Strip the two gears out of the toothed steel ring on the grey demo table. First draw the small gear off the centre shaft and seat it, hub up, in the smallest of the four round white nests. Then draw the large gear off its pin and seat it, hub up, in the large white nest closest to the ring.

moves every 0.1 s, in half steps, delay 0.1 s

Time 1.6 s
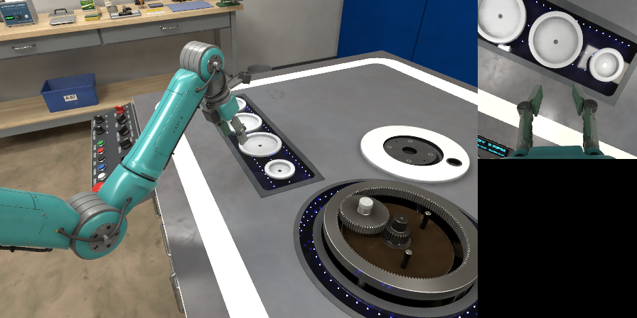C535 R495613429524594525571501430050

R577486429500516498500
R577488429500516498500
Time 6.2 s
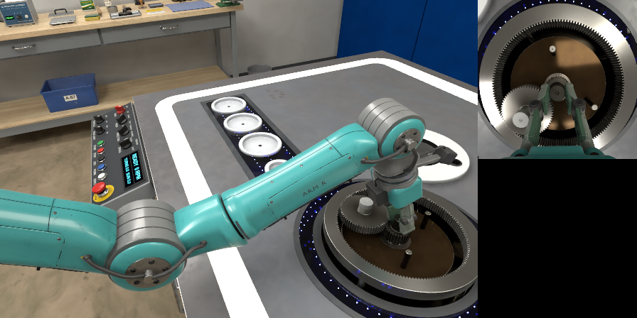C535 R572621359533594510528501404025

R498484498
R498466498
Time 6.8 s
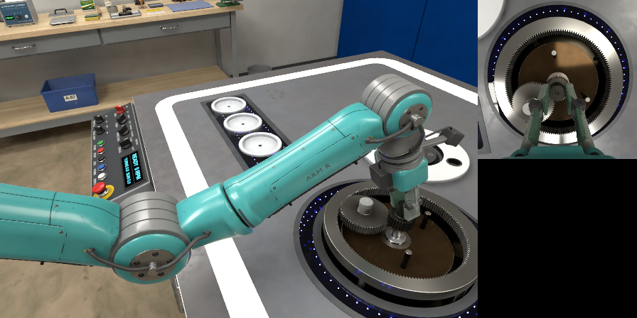C535 R571608360533594510529500404025

R455458549500488498500
R439482569500486500500
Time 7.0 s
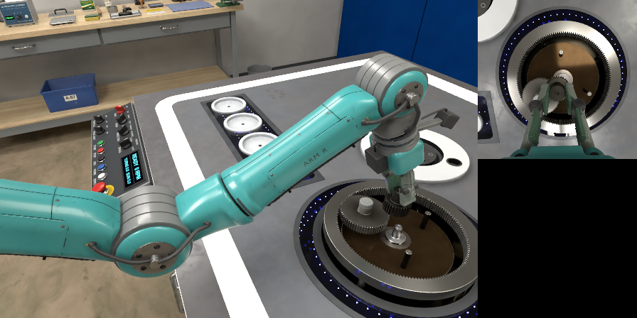C535 R567604366533594511533500406025

R430494578500486500500
R428496580500486500500
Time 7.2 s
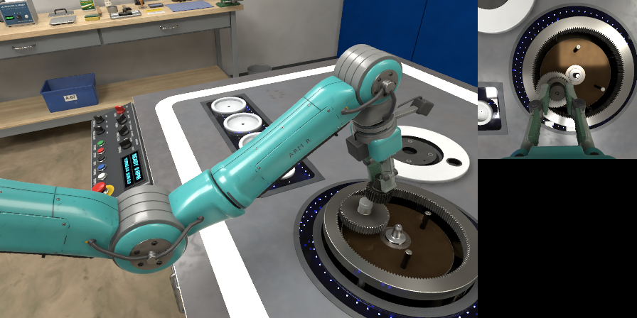C535 R560603374532594513538500407025

R426500581500484500500
R427502583500484500500
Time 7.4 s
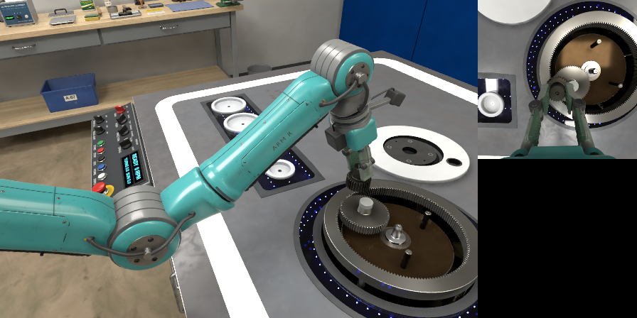C535 R554604381531594514542500409025

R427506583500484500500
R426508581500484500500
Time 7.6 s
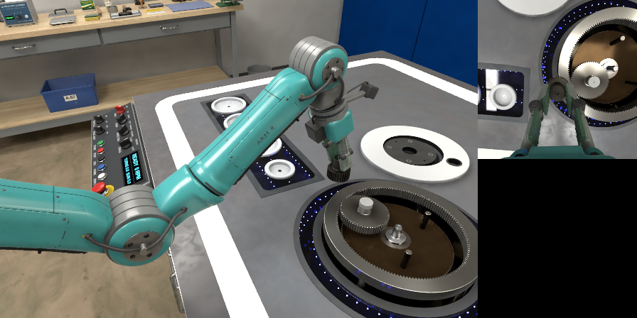C535 R544605393531594516548499412025

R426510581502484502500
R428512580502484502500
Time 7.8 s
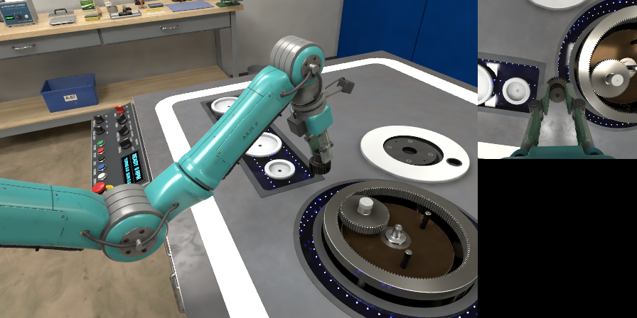C535 R536606402529594519554500416004

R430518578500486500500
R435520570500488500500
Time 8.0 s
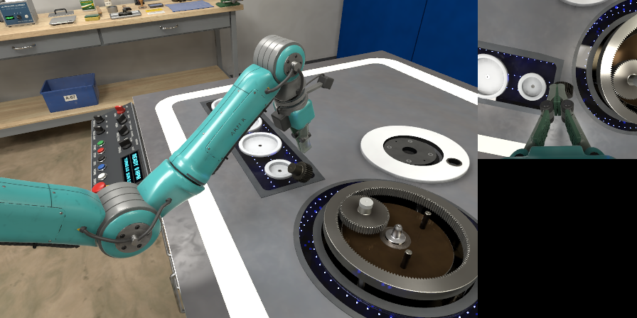C535 R529608411528594520558500419000

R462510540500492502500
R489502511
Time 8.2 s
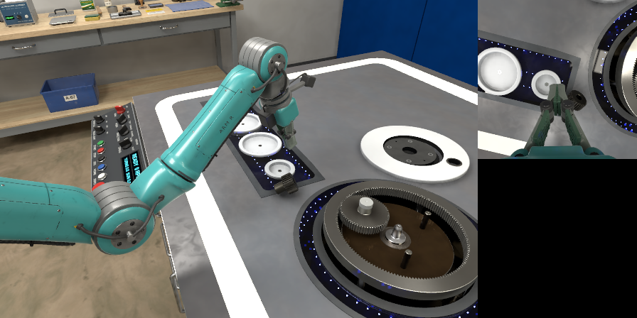C535 R524610416528594521560500420000

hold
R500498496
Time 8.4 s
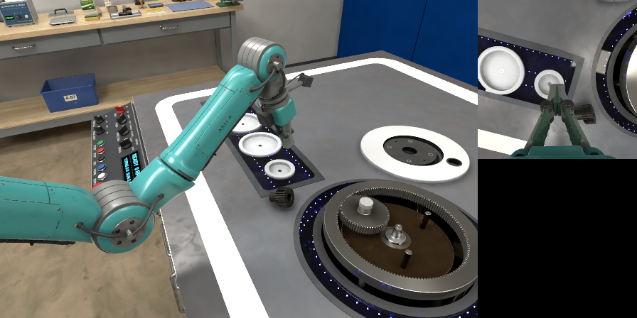C535 R524610416527594521561500421000

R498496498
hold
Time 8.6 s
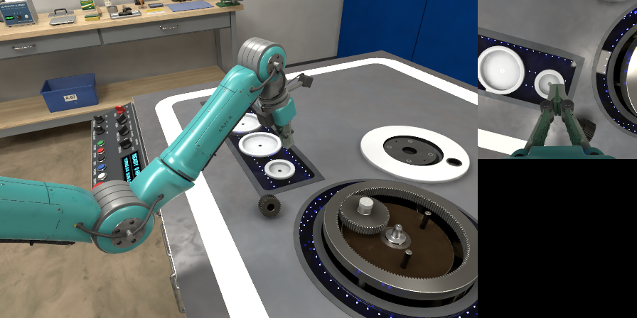C535 R524610416527594521561500421000

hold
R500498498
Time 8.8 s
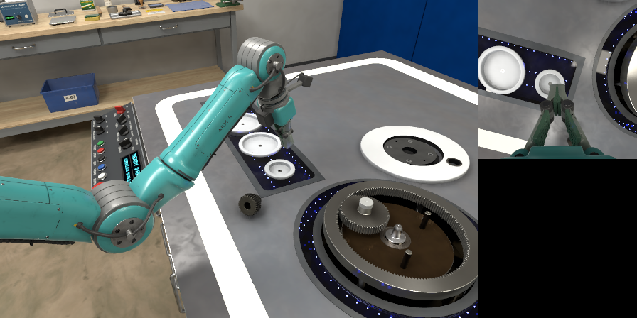C535 R524610416527594521561500421000

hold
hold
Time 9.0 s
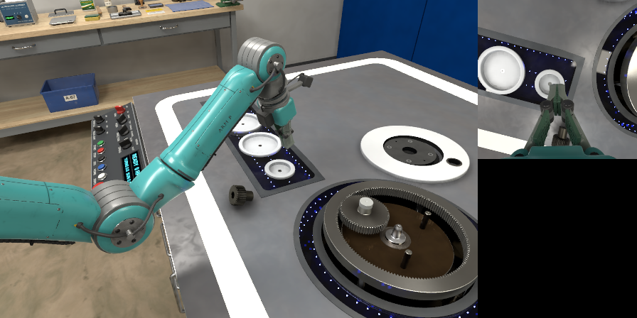C535 R524610416527594521561500421000

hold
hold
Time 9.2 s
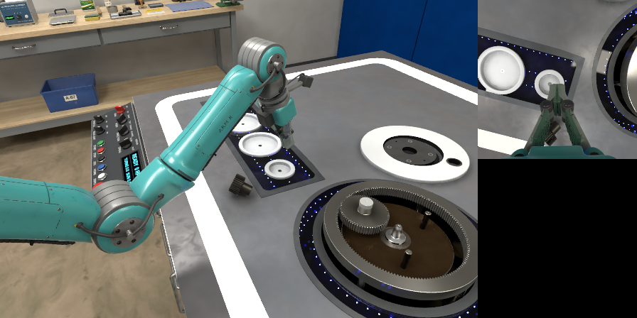C535 R524610416527594521561500421000

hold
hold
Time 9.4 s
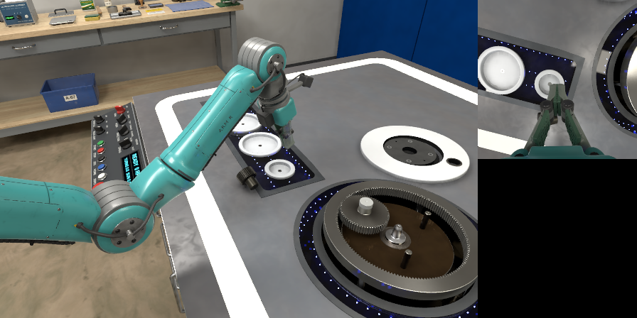C535 R524610416527594521561500421000

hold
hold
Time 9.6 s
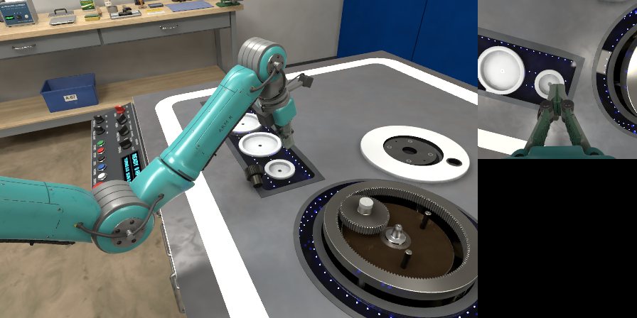C535 R524610416527594521561500421000

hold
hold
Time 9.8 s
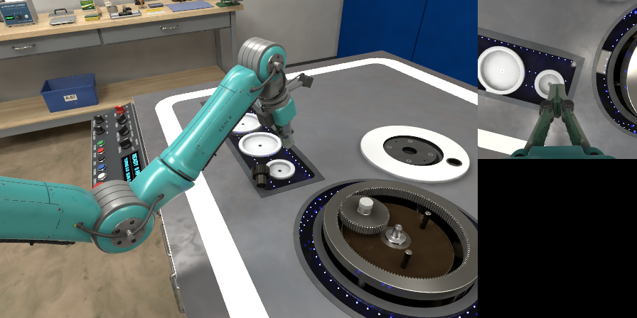C535 R524610416527594521561500421000

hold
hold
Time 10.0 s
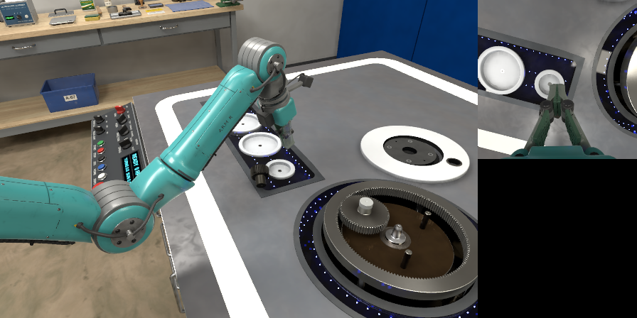C535 R524610416527594521561500421000

hold
R487492489500500500540
R475488479500498500540
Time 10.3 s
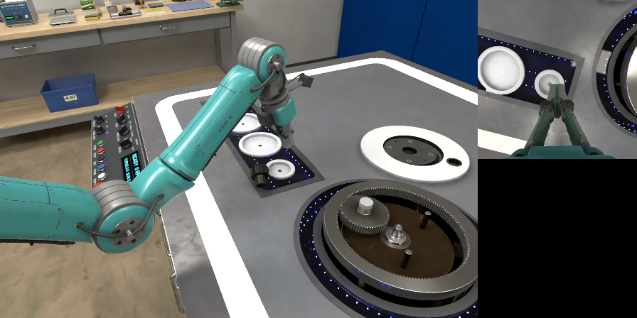C535 R524610416527594521561500421000

R471490475504486500540
R471492477508472501540
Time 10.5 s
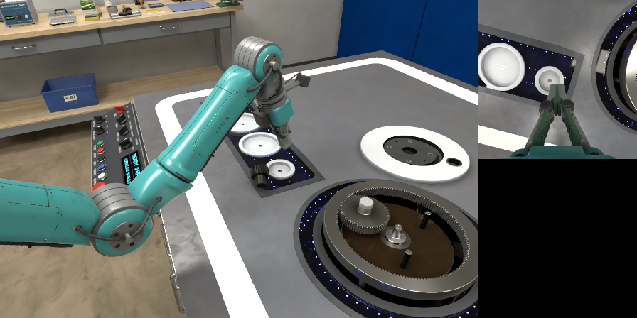C535 R521609414527594522563501422000

R472498479512458503540
R474502481516450500540
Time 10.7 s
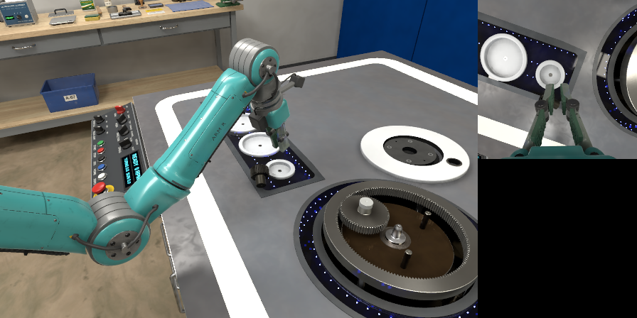C535 R518608411523593529572503431029

R474504481520448498523
R474504481522448496500
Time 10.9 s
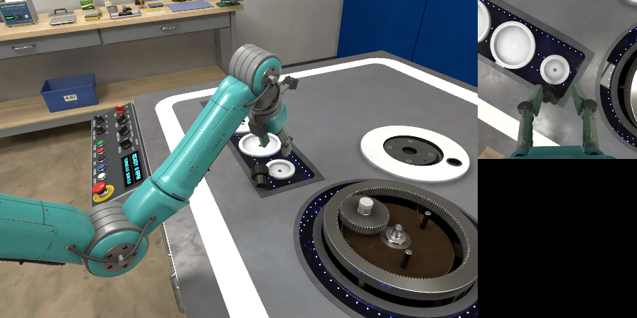C535 R515609409517591539584507446062

R476508483523448491500
R476510483525450489500
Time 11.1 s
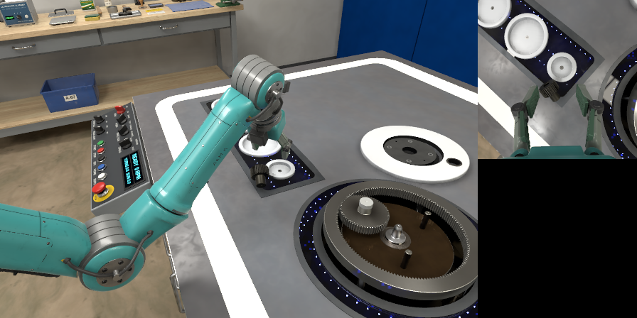C535 R513610408512588546591508460062

R478514482527452487500
R480516486529456487500
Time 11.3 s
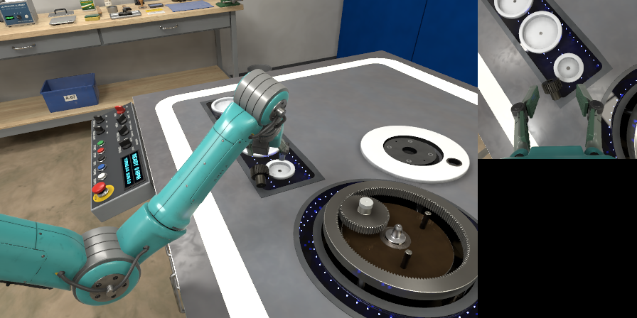C535 R510611406506583556598507479062

R485520490521470490500
R491520493509486495500
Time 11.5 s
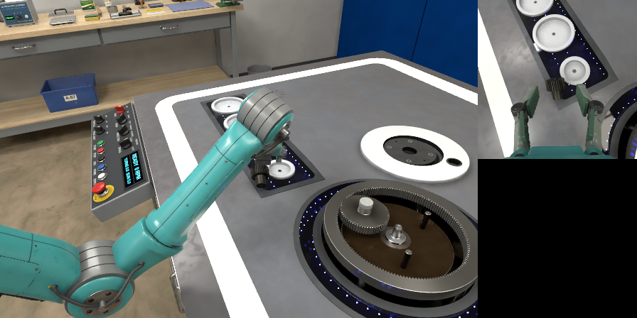C535 R508613405500576565600503497062

R496512496504494498500
hold
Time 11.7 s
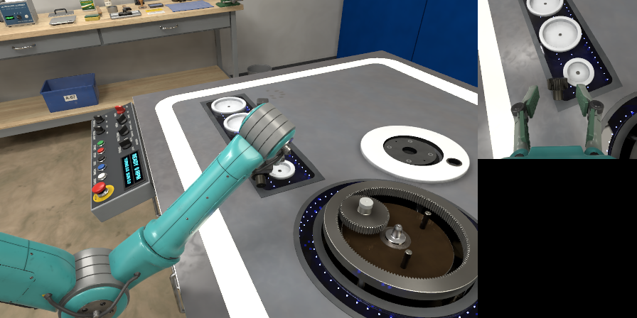C535 R507616404498574568600500503062

hold
hold
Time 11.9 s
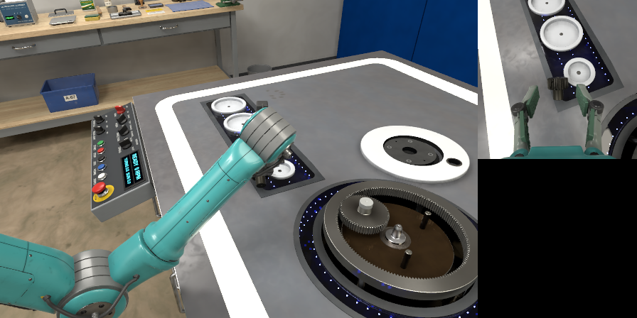C535 R507616404497573568600500504062

R498508502
R499522506502500500500
R499536510504498502500
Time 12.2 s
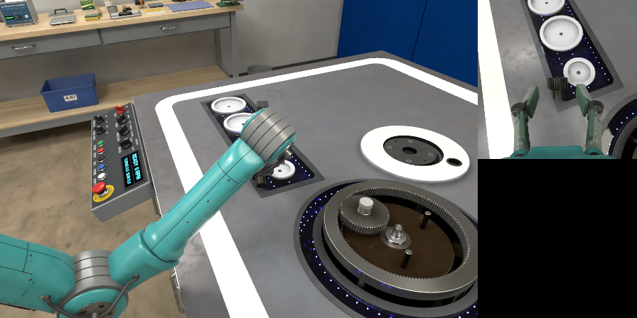C535 R507618405497573568600500504062

R497546512506498501500
R498544514504498500500
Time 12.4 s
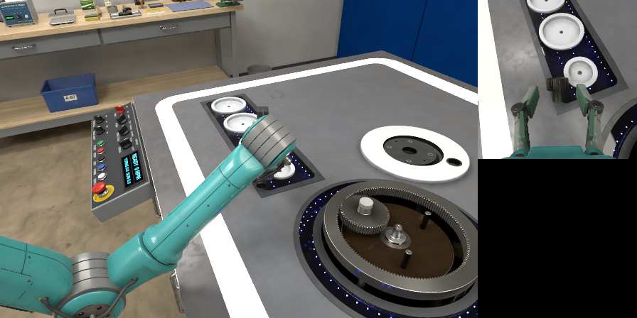C535 R507623406496572569600501505062

R497534512
R497522510
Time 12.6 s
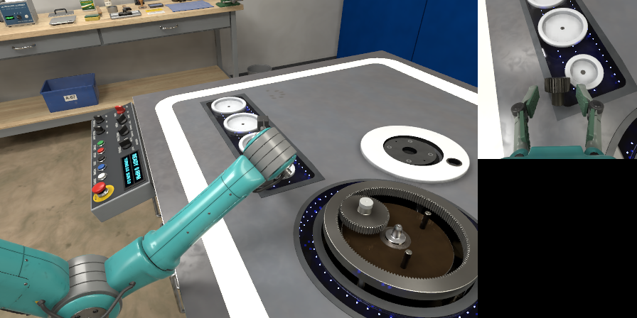C535 R507628408496571570600500506062

R497514506
R498506502
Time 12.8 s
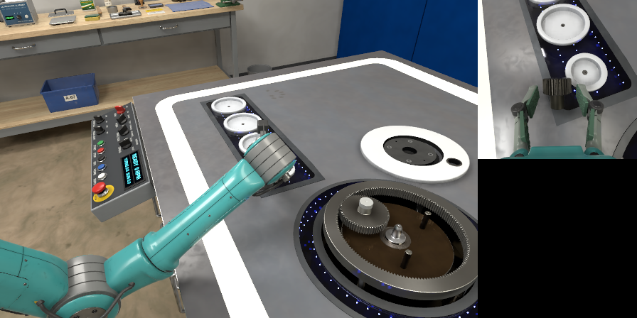C535 R507630409496571570600500506062

R498500500
hold
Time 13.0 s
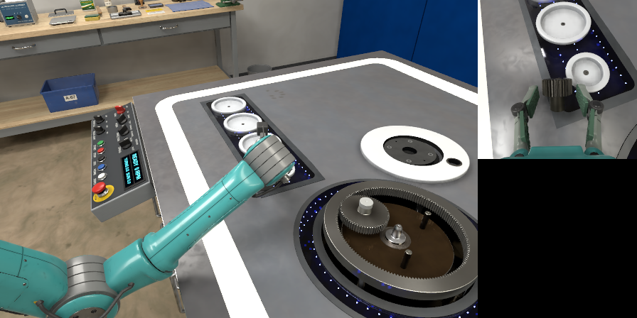C535 R507631409496571570600500506062

R498498498500500500460
R498498498500500500460
R498496498500500500460
